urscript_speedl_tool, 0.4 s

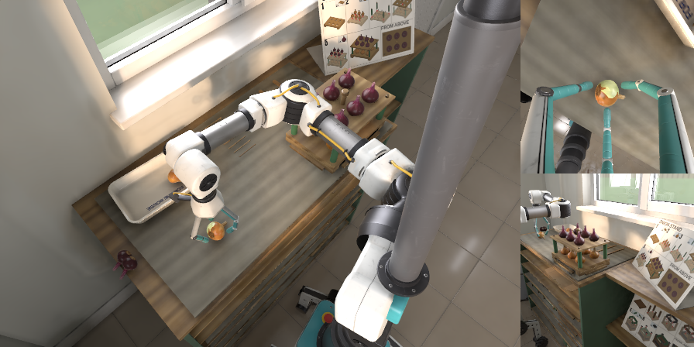R -142 920 426, 1 100 0, 59 -1 80, 63, tips 0 -39 199, 33 19 199, -33 19 199. Base. Camera 969, -1 83 56, 100 1 0

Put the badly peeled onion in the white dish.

speedl(in_tool([0.000, -0.002, 0.009, 0.00, 0.00, 0.00]), a=5)
rq_move(159)
set_thumb([0.000, -0.006, 0.000])
set_index([0.006, 0.002, 0.000])
set_middle([-0.006, 0.006, 0.000])
set_base([0.000, 0.000, 0.000])
